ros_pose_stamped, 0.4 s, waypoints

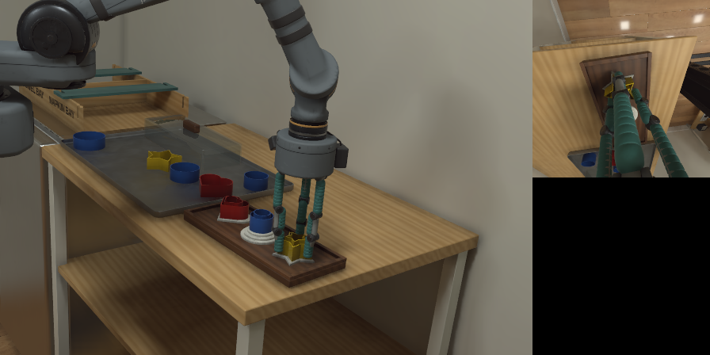R 525 -299 894, 0 0 -100, -79 -61 0, 44. Camera -185 -1093 1397, 59 74 -34, 80 -60 8
pose: {position: {x: 0.5247, y: -0.2990, z: 0.8937}, orientation: {x: -0.898, y: 0.441, z: 0.002, w: 0.001}}
gripper: {position: 0.0441}

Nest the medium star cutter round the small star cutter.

pose: {position: {x: 0.5247, y: -0.2990, z: 0.8907}, orientation: {x: -0.897, y: 0.442, z: 0.002, w: -0.003}}
gripper: {position: 0.0707}
